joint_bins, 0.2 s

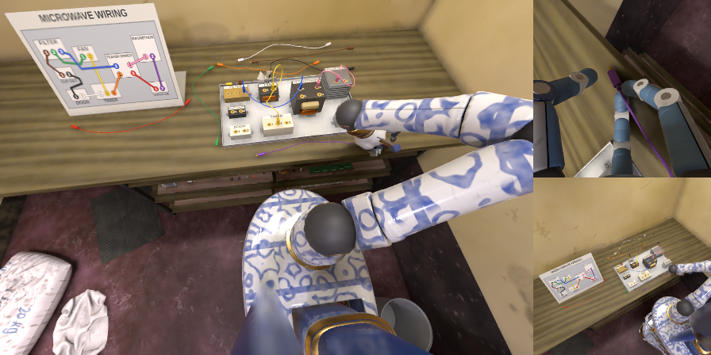R joints -91 -49 -100 141 -100 84 -40, 334 -281 868, 4 -69 -73, -3 72 -69, 22, tips 0 -40 146, 7 4 146, -8 4 147. Torso joints 454. Base. Head -7 66. Camera 0 144 1455, 41 -5 -91, -12 -99 0

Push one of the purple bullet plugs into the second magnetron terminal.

123 128 124 129 125 132 132 38 128 128 128 128 128 128 128 128 128 128 128 128 128 128 128
